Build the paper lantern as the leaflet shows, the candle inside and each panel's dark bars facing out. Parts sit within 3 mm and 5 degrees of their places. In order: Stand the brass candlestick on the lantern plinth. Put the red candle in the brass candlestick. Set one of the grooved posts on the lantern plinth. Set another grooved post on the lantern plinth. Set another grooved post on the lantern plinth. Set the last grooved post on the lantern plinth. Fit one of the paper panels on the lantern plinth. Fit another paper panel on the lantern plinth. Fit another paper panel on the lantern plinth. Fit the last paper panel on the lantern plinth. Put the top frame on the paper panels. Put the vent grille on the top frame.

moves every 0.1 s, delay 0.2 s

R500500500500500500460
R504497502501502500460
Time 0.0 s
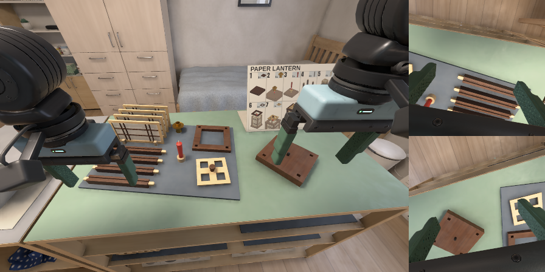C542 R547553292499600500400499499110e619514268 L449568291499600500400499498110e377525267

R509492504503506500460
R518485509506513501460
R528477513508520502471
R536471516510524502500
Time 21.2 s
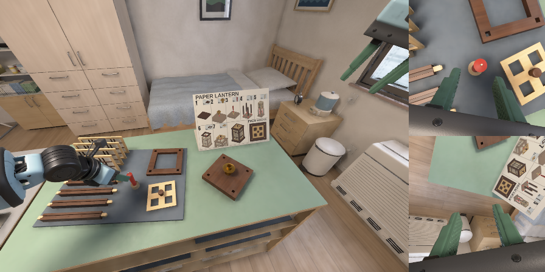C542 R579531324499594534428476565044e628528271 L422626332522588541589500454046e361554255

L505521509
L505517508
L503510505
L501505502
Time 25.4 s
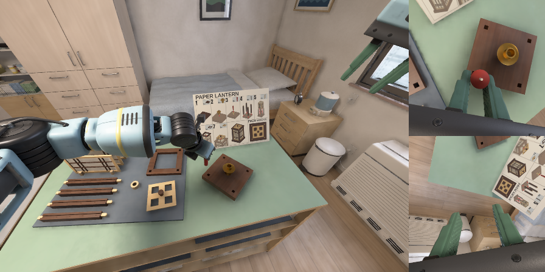C542 R579531324499594534428476565044e628528271 L506611347528589537580499441019e419552301

L540504505501503499500e539503503
L530509504500502499500e529507501
L517510503
L508509501
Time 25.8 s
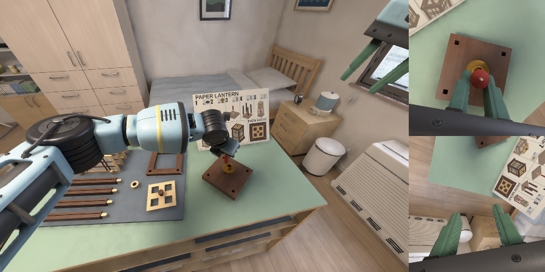C542 R579531325499594534428476565044e628528271 L524612350530588536578500437019e437553303

L502503501
hold
hold
L500500500
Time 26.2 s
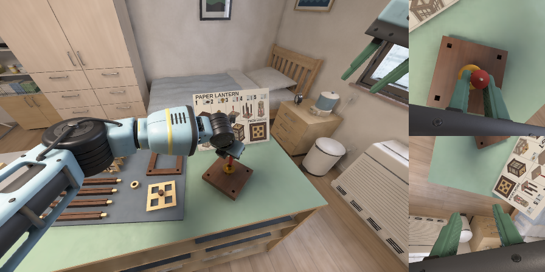C542 R579531324499594534428476565044e628528271 L526614350530588536578499437019e439554303

hold
L500502500501500500500
L499503500502500501500
L499505500502500501500
L499505501502500501500
L500506501
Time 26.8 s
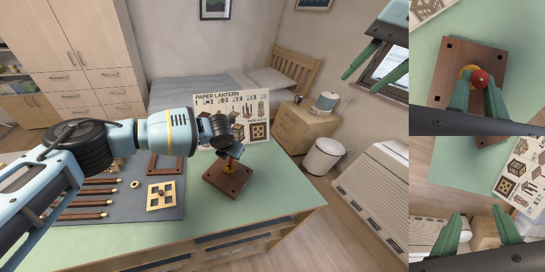C542 R579531324499594534428476565044e628528271 L526615350529588538578501437019e439555303

L500506500501500500500
L500508500
L499509500
L500509500
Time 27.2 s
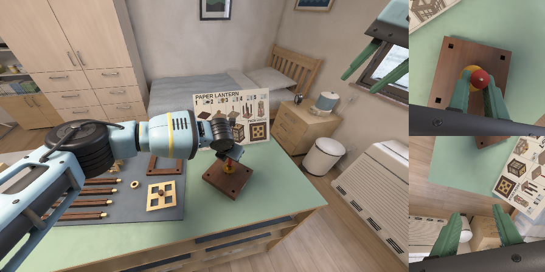C542 R579531324499594534428476565044e628528271 L526618350529587539578502437019e439556303

L500509500
L500507500
L500505500
hold
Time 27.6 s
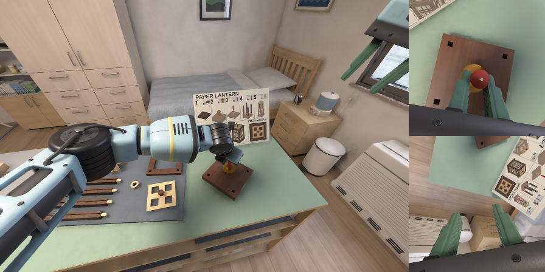C542 R579531324499594534428476565044e628528271 L526622350529587539578502437019e440558302

hold
hold
L500502500500500500521
hold
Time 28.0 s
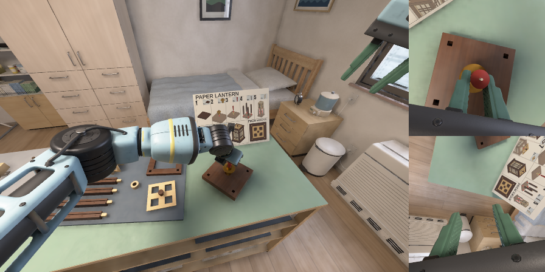C542 R579531324499594534428476565044e628528271 L526622350529587539578502437019e440559302

hold
hold
hold
hold
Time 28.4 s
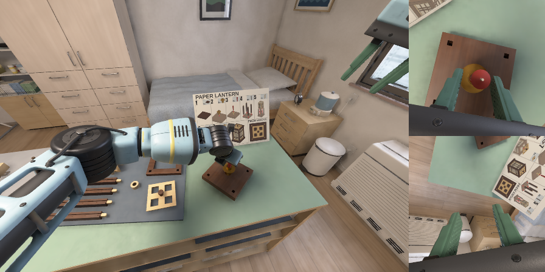C542 R579531324499594534428476565044e628528271 L526623350529587539578502437040e440559302

L499497499
L498494497
L493487494499499500500
L486480489498497499500
L476476485496492498503
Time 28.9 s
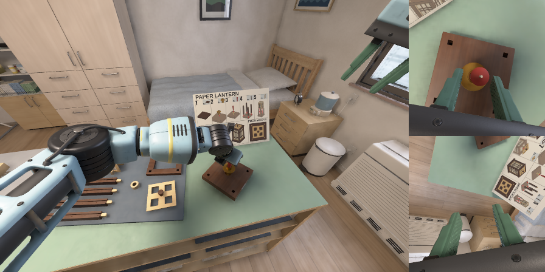C542 R579531324499594534428476565044e628528271 L525620348529588539578502438040e437557302

L465479481493487497500
L457485481491483496500
L451494482490479495500e455496492
L449502483489477495500e455499488
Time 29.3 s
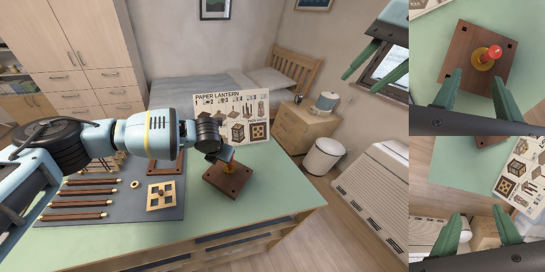C542 R579531324499594534428476565044e628528271 L511611341526589536588493452043e423553302

L447507483489477495500e455503485
L447509484489477496500
L446512484489476496500
L447509486490476496500
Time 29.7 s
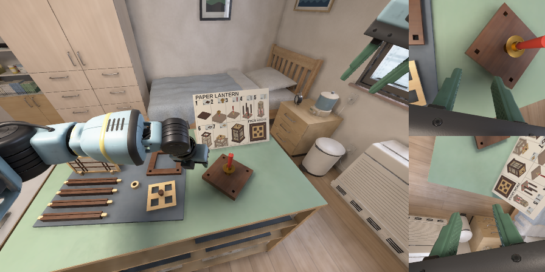C542 R579531325499594534428476565044e628529271 L489614334522593531597481486043e404554296

L447510485490476497500
L447510485490476498500
L447510485490476498500e464500472
L447509484491476498500e466498470
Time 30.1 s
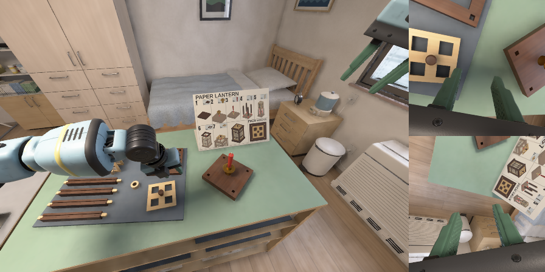C542 R579531324499594534428476565044e628528271 L466617327517595524594477524043e386557285

L447509485492476499500e468499468
L448509484492476499500e471499466
L447509485492476499500
L447509485492476500500
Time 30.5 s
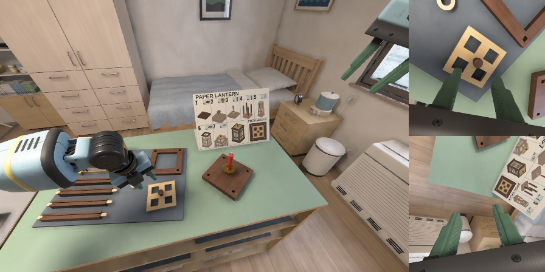C542 R579531324499594534428476565044e628528271 L444621320513598518578479559043e372556271

L447510485492475501500
L448509485493475501500
L448509484494475501500
L448509484494475501500
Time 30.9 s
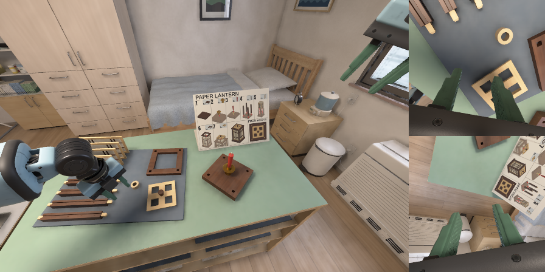C542 R579531324499594534428476565044e628528271 L421625314507599511551487585043e362556256

L448510485494475501500
L450513486494476502500
L454516487495478503500
L463518489496482502500
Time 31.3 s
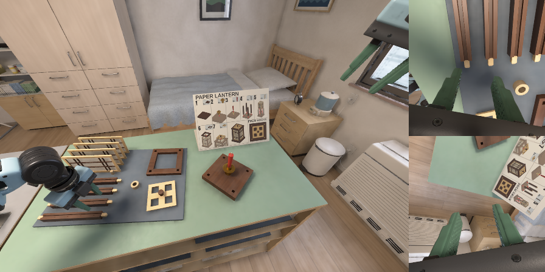C542 R579531324499594534428476565044e628528271 L399630307503600504517495598043e357554243

L475520492498488501500
L485518496499493501500
L493513498
L498508500
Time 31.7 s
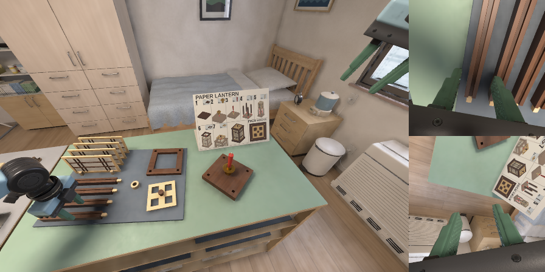C542 R579531324499594534428476565044e628528271 L387638304501600500497500600043e356555239

hold
hold
hold
L500503500
